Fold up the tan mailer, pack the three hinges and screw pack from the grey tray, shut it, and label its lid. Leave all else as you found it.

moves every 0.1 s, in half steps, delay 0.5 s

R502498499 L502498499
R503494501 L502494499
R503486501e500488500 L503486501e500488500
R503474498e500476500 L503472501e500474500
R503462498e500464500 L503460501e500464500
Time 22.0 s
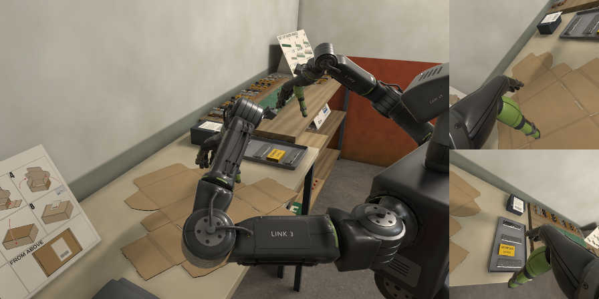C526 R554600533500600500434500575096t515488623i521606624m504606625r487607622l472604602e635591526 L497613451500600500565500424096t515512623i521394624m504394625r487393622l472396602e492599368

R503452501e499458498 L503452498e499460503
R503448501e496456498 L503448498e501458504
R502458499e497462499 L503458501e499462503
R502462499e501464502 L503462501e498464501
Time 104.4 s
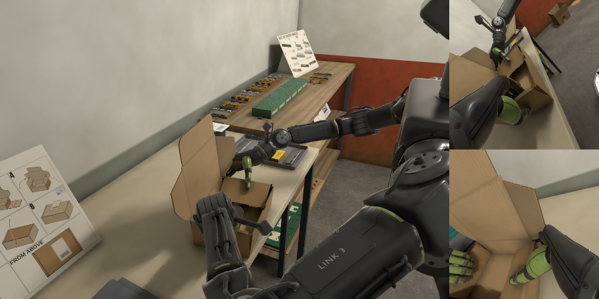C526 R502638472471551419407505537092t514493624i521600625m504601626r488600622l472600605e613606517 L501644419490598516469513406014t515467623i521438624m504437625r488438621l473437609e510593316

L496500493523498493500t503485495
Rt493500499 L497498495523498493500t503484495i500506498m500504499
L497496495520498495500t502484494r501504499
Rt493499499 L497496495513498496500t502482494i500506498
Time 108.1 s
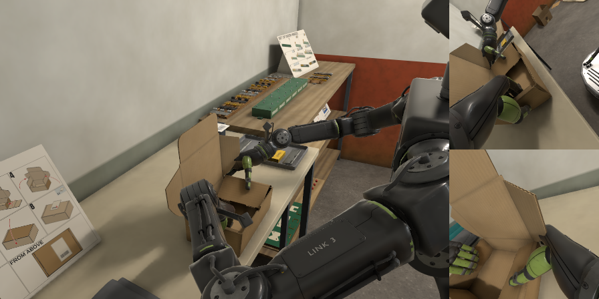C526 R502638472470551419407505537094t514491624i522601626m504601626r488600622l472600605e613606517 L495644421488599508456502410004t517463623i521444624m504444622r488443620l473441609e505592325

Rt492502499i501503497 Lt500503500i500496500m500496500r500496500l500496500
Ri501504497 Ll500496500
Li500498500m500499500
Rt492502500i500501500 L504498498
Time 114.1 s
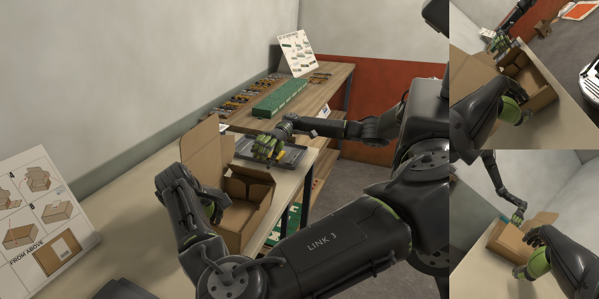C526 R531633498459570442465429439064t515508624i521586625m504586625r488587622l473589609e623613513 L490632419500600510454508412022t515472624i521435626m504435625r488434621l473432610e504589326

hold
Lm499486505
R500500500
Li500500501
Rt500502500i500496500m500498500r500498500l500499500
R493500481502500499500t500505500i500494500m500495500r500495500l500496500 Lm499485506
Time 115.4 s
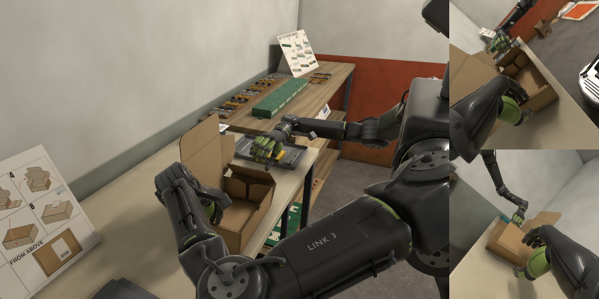C526 R529634494459571443466429438055t515511624i521581625m504582625r488583622l473585609e622614512 L490632419500600509454508412022t515472624i521435626m504435625r488434621l473432610e504589326

R478504451508500498500t500504500i501496500m500495500r500495500l500496500
R485508465513500496500t500499500i500496500m500495500r500495500l500496500
R491510482518502491500i500502500m500495500r500495500l500496500
R497516490525500488500t500503500i500501501m500499500l500493500 Li500500501
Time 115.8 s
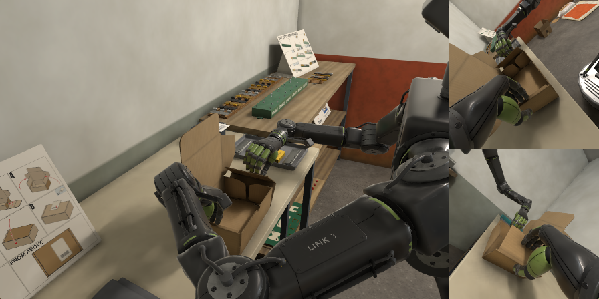C526 R523635481458572444465431437045t515516624i520576625m504576625r488577622l473580609e621618509 L490632419500600510454508412022t515472624i521435626m504434625r488434621l473432610e504589326

R498516496529500486500t501510499i500498500l500495500
R499516498527500487500
R499516498527500487500t501508499i500495499m500497499r500498500l500497500
R498516496528500484500t500505499i500495499m500495499r500497500
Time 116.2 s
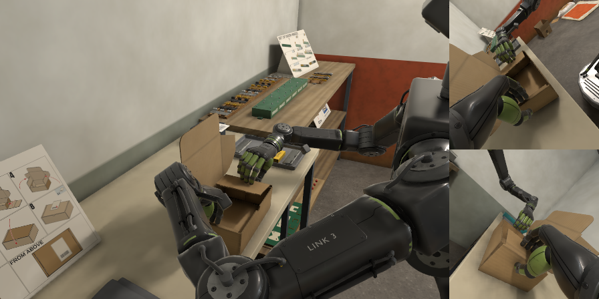C526 R518636470459576449465435433037t515519625i521571625m504571625r488570622l473575609e617618508 L490632419500600510454509412022t515472624i521435625m504434625r488434621l473432610e504589326

R500516496528500484500r500498499l500497500
R500516496528500484500t500503500r500498499 Li500500499
R499518498528500484500t501504500i500498500m500498500r500498499
R499516498528498484500t501505499i500497500m500497500r500499500l500499500 Lm499486505
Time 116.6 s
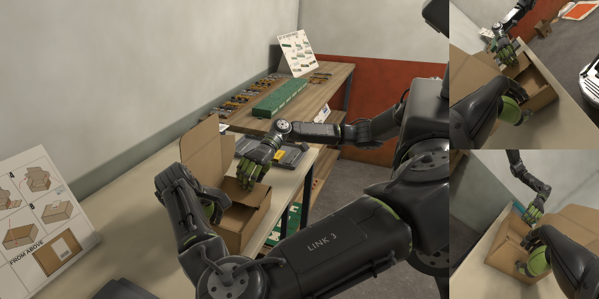C526 R518640470467588465459453422032t515523624i521571625m504570625r488567622l473569609e615614511 L490632419500600510454508412022t515472624i521435626m504434625r488434621l473432610e504589326

R500512500519500488500t501507499i500496500m500496500l500498500
Rt501508498i500495499m500496499r500499500l500498500 Li500500501
R504502503496500502500t501509498m500496499r500498500l500498500
R502500504486500507500t501510498i500495499m500495499r500499500l500498500
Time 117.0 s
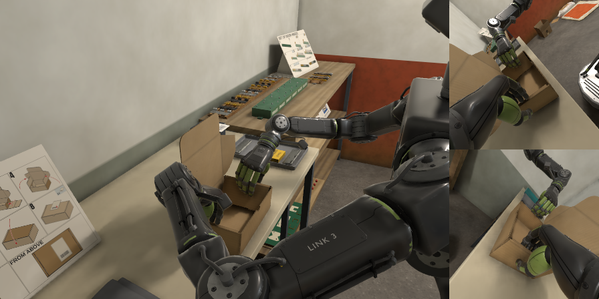C526 R518643470477596484455475414025t515526624i521567624m504566624r488565621l473566609e610609514 L490632419500600510454509412022t515472624i521435626m504434625r488434621l473432610e504589326

R503500505480500510500t501510498 Lm498487505
R503498505478500511500t501511497i499494498m500494498r500498500
R503498505478500511500t502513497i499492498m500493498l500498500e524510499
R503498505477500512500t502514496m501492497r500497499
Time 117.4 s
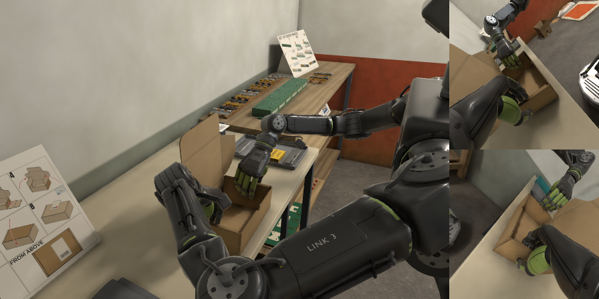C526 R518645470484599498454491412020t515529623i521564625m504564625r488564621l473564609e606607514 L490632419500600510454509412022t515472624i521435625m504434625r488434621l473432610e504589326

R503498505479500512500t502515495r500496499l500497499
R502498504479502512500t502516495i500493498l501496499
R501498506478502511500t503517494i500492497 Lm499487505
R501498506478502511500t503519494m500493497
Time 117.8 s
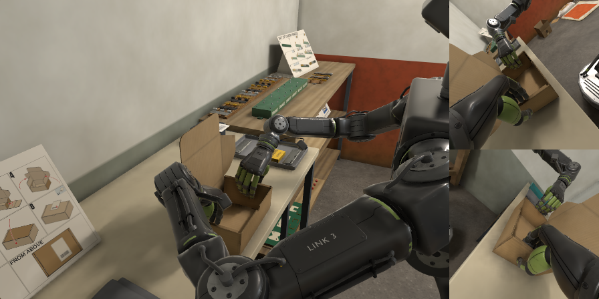C526 R519645470479597488455480413017t515531623i521563625m504564625r488564621l473563610e610609514 L490632419500600510454509412022t515472624i521435626m504434625r488434621l473432610e504589326

R500498504484502508500i500492497r500495498
Rt503521493m500492497
Rt504522493i499491497
hold
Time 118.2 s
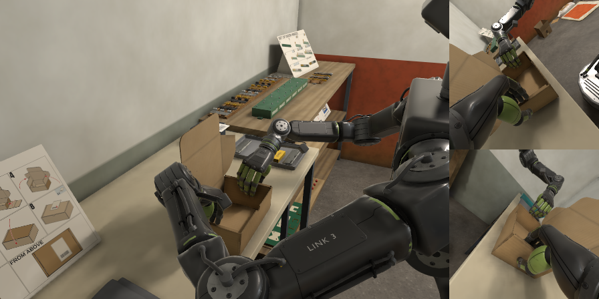C526 R519644471471591472458461418016t514531623i521561625m505562625r487564622l472564610e614612512 L490632419500600510454509412022t515472624i521435626m504434625r488434621l473432610e504589326

Rt504524492i499490497r501494498l500493498
hold
Rt504526491i500489496m500491496
R499498498509502496500t505527490i500488496 Lm500487505
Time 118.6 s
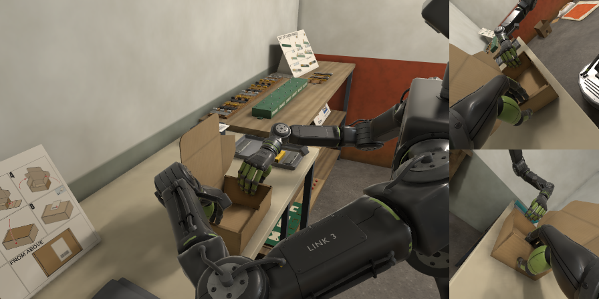C526 R519644471467587463460451422016t514531623i521561624m504562625r487564622l473566610e616615511 L490632419500600510454509412022t515472624i521435626m504434625r488434621l473432610e504589326

R496500493529502486500
R495502489539502480500t505528488i499487495m500490495r501493497
R496504488541502480500t504530488l500496499
R497504495t504533486i499486495m500489496l500498500 Lm499487504
R501504502498502501500t504534485m500491497r500498499
R503504505482502509500 Lm499488504
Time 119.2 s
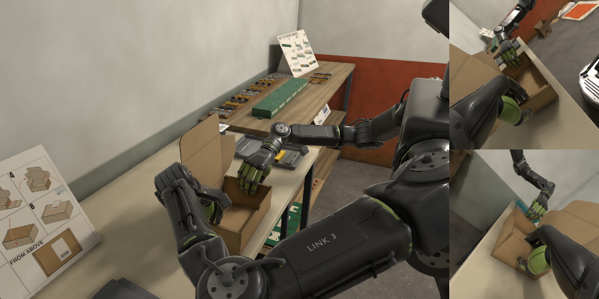C526 R519644471469589466459455421015t514531623i521561625m504562625r488564622l473565610e615614511 L490632419500600510454509412022t515472624i521435626m504434625r488434621l473432610e504589326

R504504507477502512500
R504504507477502512500 Li500500499
R503502505477502512500
R501502506477502512500
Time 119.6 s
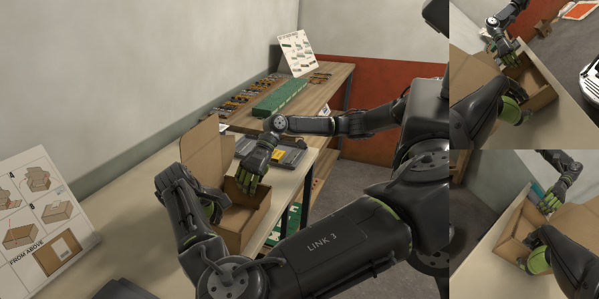C526 R518644470480598490455482412014t515530624i520559624m504560623r488560620l473560608e608607515 L490632419500600510454509412022t515472624i521435626m504434625r488434621l473432610e504589326

R501500506475502512500e517518489 Lm499489505
R500500504480502510500t506532486m501488495l501494499
Li500500501
hold
